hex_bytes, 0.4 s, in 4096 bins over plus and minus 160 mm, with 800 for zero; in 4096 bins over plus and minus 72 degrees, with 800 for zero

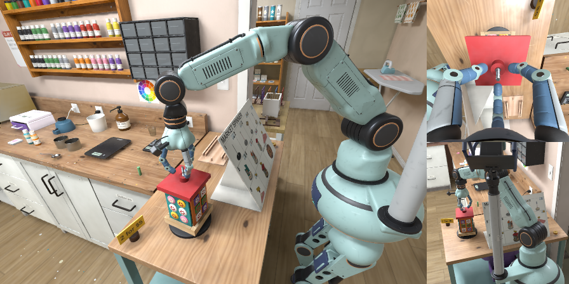R -112 372 501, 0 100 -1, -52 1 85, 43, tips 0 -29 147, 26 15 147, -26 15 146. Base. Camera 603, -2 49 87, 100 5 0

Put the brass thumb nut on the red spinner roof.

67D8324F87B687E793B24800800800800800800800800800800800800
